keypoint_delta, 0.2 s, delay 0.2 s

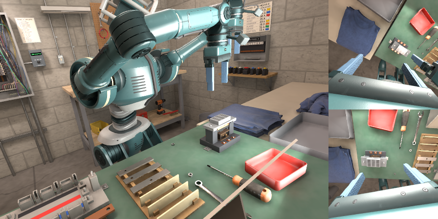R 171 137 621, 0 100 0, -61 0 -79, 110. L 275 52 781, -1 100 0, -58 0 -82, 110. Base. Camera 401, -3 33 94, 99 10 0

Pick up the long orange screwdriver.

R488568436477499454521499547 L500500500 B500500500
